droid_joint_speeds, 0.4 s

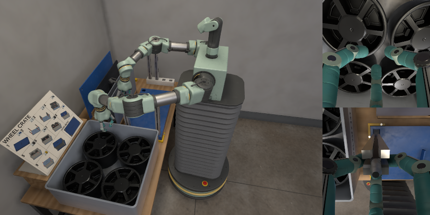R joints 99 -11 -101 64 -114 95 -17, 545 142 1014, 17 1 -99, -44 -89 -8, 14, tips 0 -23 145, 18 12 145, 0 0 143. L joints 99 43 -116 72 -103 87 -138, 584 358 947, 0 0 -100, -76 -65 0, 29, tips 0 23 146, 20 -11 147, -20 -11 147. Torso joints 404. Base. Camera 8 1088 1892, 21 -70 -68, -96 -26 -3

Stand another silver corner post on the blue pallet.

[-0.02, 0.01, -0.01, 0.03, -0.02, -0.04, 0.03, 0.88, 0.000, 0.000, 0.000, 0.000, 0.000, 0.000, 0.000, 0.000, 0.000, 0.00, 0.00, 0.00, 0.00, 0.00, 0.00, 0.00, 0.79, 0.000, 0.000, 0.000, 0.000, 0.000, 0.000, 0.000, 0.000, 0.000, 0.000, 0.000, 0.000, 0.000]
